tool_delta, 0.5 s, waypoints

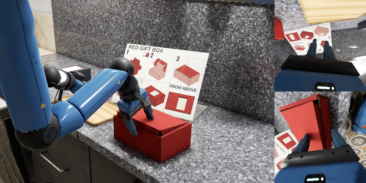R 13 468 966, 28 92 26, -67 38 -64, 74. L -191 427 1205, 52 47 71, -66 -31 68, 26. Base. Camera 576, 0 34 94, 100 0 0

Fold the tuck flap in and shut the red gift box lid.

R502500500499500500487 L518607554496520533508 B500500500
